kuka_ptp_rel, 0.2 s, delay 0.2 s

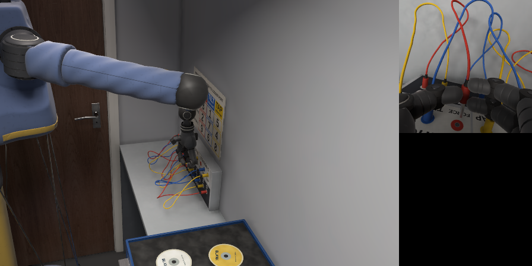R joints 85 42 -109 106 -71 -13 64, 702 -255 165, 3 -5 -100, 2 100 -5, 5, tips 0 -15 159, 15 12 159, -15 13 161. Torso joints 945. Base. Camera -65 -1661 1144, 45 77 -45, 88 -48 6

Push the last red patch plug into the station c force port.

PTP_REL {A1 -0.07, A2 -0.20, A3 0.33, A4 -1.13, A5 -0.13, A6 0.50, A7 0.63}
GRIP(0.0)
